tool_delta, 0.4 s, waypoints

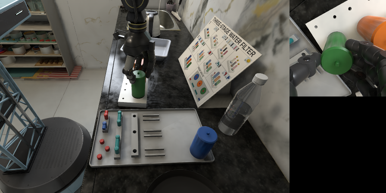R -14 375 527, 2 100 0, 54 -1 84, 54, tips 0 -41 176, 30 21 178, 0 36 178, -30 22 178. Base. Camera 516, 2 69 72, 100 -3 0

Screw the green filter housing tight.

R498500500501499602486t500514496i500493498m500491498r500493498 B500500500
